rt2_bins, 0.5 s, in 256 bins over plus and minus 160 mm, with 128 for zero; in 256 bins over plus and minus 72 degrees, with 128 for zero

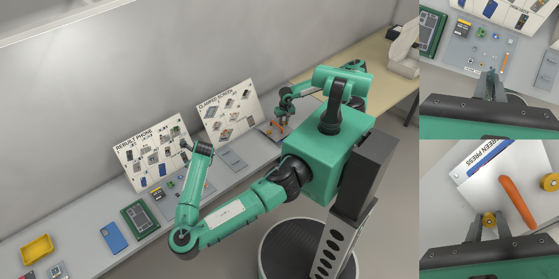R 466 -352 43, 0 0 -100, 57 82 0, 26. L 486 330 235, 41 0 -91, -1 -100 0, 11. Base. Camera -288 865 1357, 54 -45 -71, -71 -70 -9

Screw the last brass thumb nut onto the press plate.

0 128 128 128 128 127 24 255 128 128 128 128 128 128 232 128 128 128
